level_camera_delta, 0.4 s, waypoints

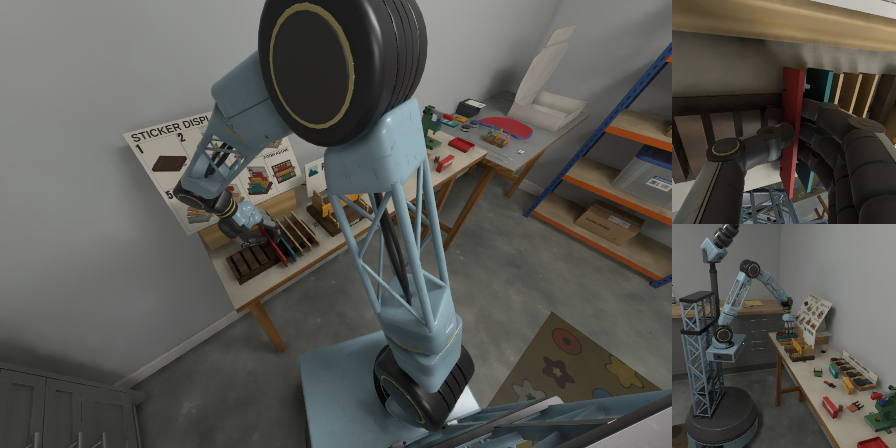R -239 600 478, 27 94 20, 75 -34 57, 1, tips 0 1 169, 30 24 179, 0 24 179, -30 25 179. Base. Camera 1509, 0 74 67, 100 0 0

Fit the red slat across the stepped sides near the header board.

R500498500500500500499t500505497i500496499m500497499r500496499 B500500500
